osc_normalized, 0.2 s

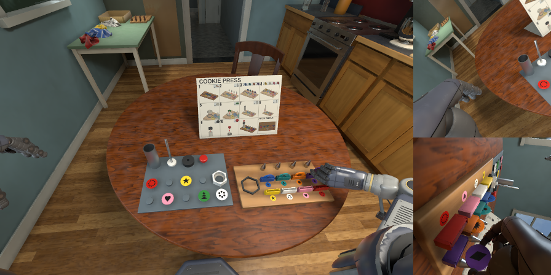R 424 -481 826, 84 3 -54, -3 100 0, 26, tips 16 18 124, 15 74 125, 6 44 65, -10 43 57, -22 42 52. L 322 369 1082, 0 0 -100, -100 0 0, 96, tips 15 12 123, 21 -106 124, 4 -106 125, -13 -107 122, -28 -104 102. Base. Camera 111 -6 1391, 68 -6 -73, -8 -100 0

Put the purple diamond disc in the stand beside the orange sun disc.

[0.005, 0.000, -0.035, 0.000, 0.000, 0.000, 0.77, 0.000, 0.000, 0.000, 0.000, 0.000, 0.000, 0.000, 0.000, 0.000, 0.000, 0.000, 0.000, 0.000, 0.000, 0.000, 0.000, 0.000, 0.000, 0.000, 0.000, 0.000, -1.00, 0.000, 0.000, 0.000, 0.000, 0.000, 0.000, 0.000, 0.000, 0.000, 0.000, 0.000, 0.000, 0.000, 0.000, 0.000, 0.000, 0.000, 0.000]
